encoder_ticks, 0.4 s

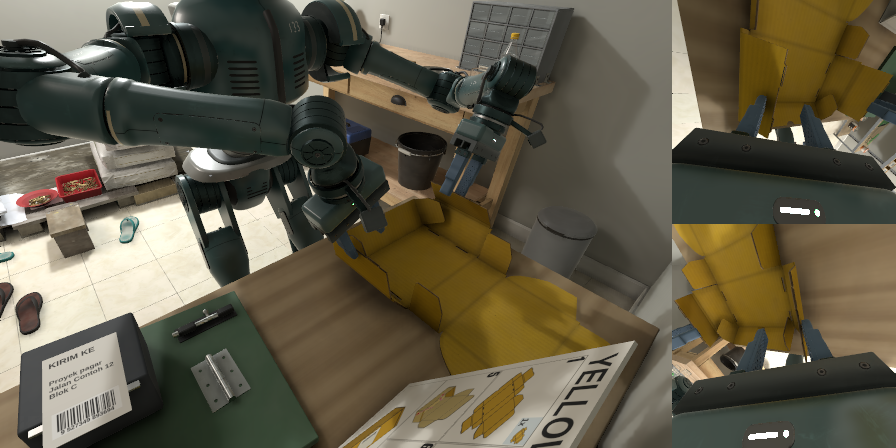R joints 97 36 -100 91 -68 64 50, 501 -78 952, 0 43 -90, 0 -90 -43, 49. L joints 63 40 -50 92 -92 94 45, 500 159 954, -1 -42 -91, 1 -91 42, 49. Torso joints 363. Base. Camera 797 -393 1286, -61 53 -59, 64 77 3
3153,2462,911,3085,1275,2777,2613,49,2768,2505,1479,3097,1004,3122,2564,49,363,0,0,2048

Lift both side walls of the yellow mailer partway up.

3166,2468,898,3093,1290,2764,2607,75,2766,2501,1485,3096,1018,3115,2569,72,362,0,0,2048
